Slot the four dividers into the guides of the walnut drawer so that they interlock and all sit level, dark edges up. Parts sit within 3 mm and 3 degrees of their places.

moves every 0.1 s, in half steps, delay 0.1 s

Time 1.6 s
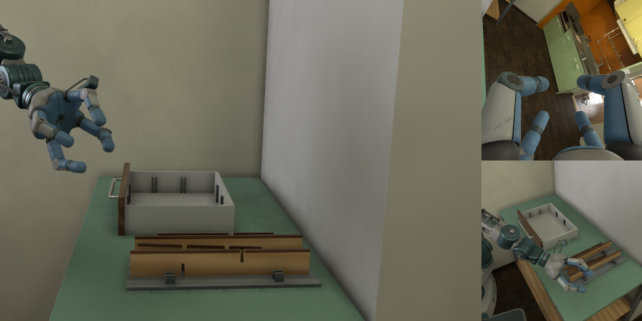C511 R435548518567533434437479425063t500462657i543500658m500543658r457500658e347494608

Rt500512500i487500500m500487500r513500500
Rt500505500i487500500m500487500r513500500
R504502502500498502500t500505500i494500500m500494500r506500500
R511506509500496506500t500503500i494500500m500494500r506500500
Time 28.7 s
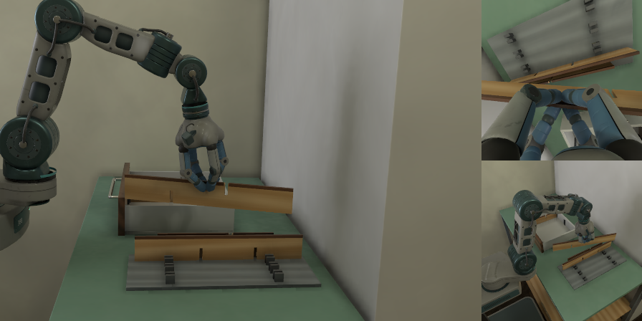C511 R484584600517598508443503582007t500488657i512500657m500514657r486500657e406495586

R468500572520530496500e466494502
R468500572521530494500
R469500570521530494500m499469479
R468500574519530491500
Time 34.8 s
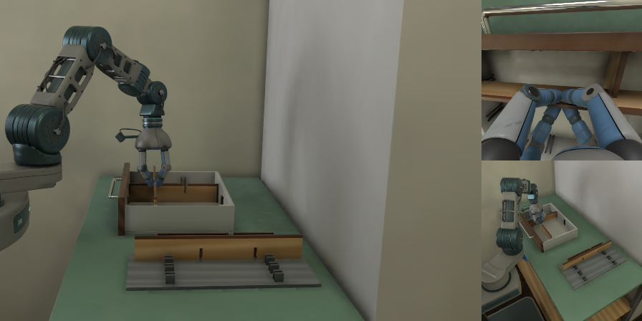C511 R441609702507599485561508579007t500488657i512500657m500514657r486500657e403510660

R500524500t499519488i472501480m497469479r532501477
R500524500t499519488i472501480m497469479r531501478
R500520500t499519488i472501480m496469479r531501478
R501516498t499519489i472501480m496469479r532501478
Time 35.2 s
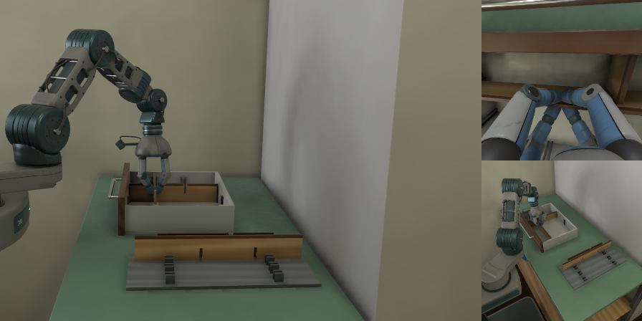C511 R442614702507599485561508579007t500488657i512500657m500514657r486500657e404512661

R501512498t499519488i472501480m496469479r532501477
R500506500t499519488i472501480m496469479r532501477
Rt499519488i472501480m496469479r531501478
Rt499519488i472501480m496469479r531501478
Rt499519489m496469479r531501478
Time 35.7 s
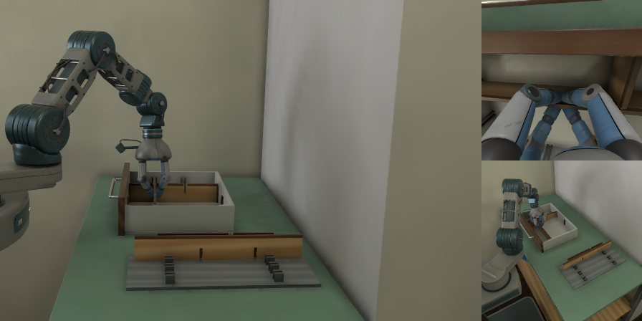C511 R442617702507599485561508579007t500488657i512500657m500514657r486500657e404513662

Rt499519489m496469479r532501478
R500502500t499510495i485500491m498483491r517500490
Rt500500499i499500500m500501500r499500500
Rt500498500i502500500m500502500r498500500
Rt500496500i504500500m500504500r496500500
Rt500491500i510500500m500508500r492500500
Rt500489500i511500500m500509500r491500500
Rt500492500m500506500
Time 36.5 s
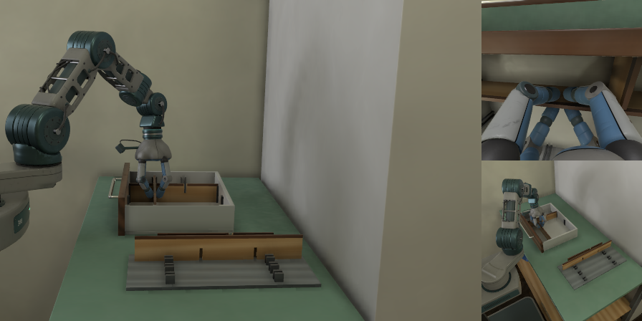C511 R442617702507599485561508579017t500483657i517500657m500519657r481500657e404513662

Rt500497500i503500500m500502500r499500500
R501488498
R501470498m500499500
R503446497
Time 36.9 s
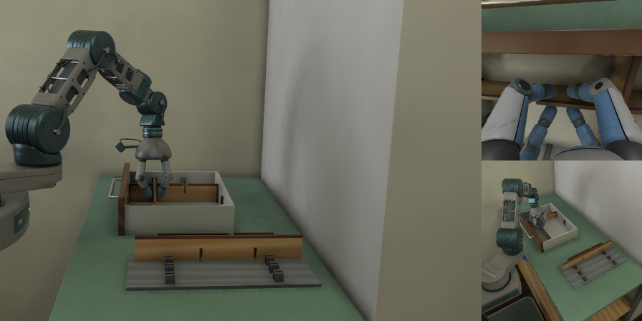C511 R442616702507599485561508579030t500476657i524500657m500524657r476500657e404512662

R506422493500502500500
R523420478502508499500
R547436454506516493500
R561458437509522490500
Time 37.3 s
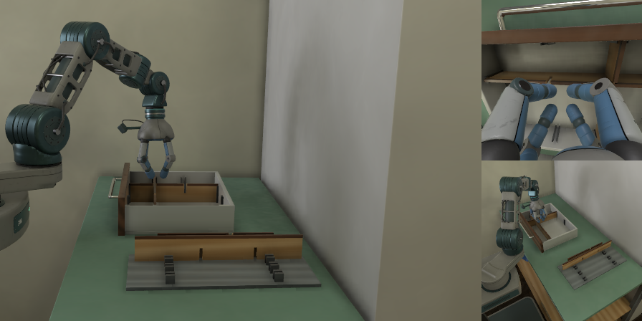C511 R445600699507599487564506576029t500476657i524500657m500524657r477500657e402507656

R558478438514524488500
R552490445519524485500
R549496448521526485500
R546498449523524486500
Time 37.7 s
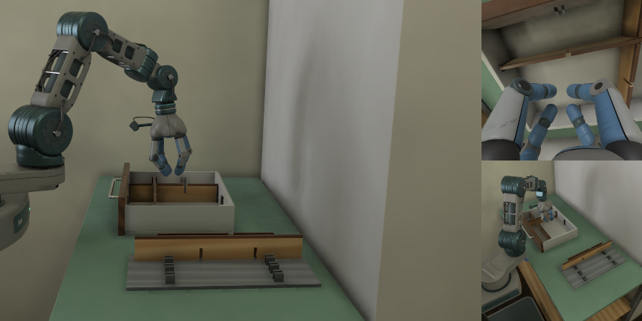C511 R458595686516599496577490563029t500476657i524500657m500524657r477500657e404501642

R546500451523524486500
R546500451525524487500
R548500450525524487500
R552500445522524488500
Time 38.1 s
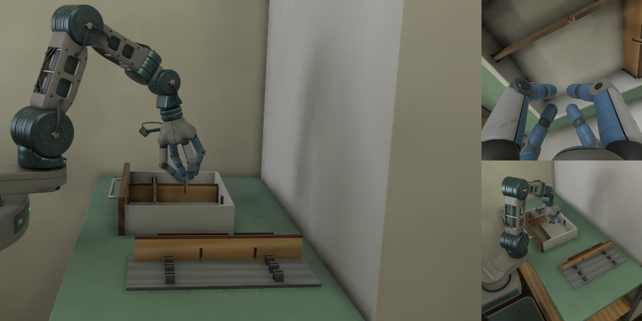C511 R468595676526596510585472545029t500476657i524500657m500524657r477500657e404498630

R555500443522526490500
R558500440519530491500
R563500435516532494500
R566500434511534499500
